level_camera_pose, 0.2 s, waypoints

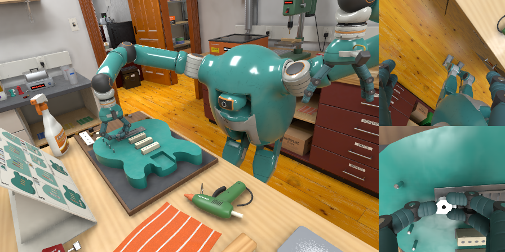R -345 467 814, 0 100 0, 79 0 61, 10, tips 0 -14 129, 12 13 130, -12 13 131. L 360 263 570, 0 100 0, -99 0 13, 126, tips 0 75 145, 12 -74 147, -12 -74 147. Base. Camera 1397, -5 48 88, 99 11 0
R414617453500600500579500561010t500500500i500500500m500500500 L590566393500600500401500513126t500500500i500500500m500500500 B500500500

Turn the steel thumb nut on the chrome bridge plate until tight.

R413616454500600500599500514000t500503498i500497498m500496498
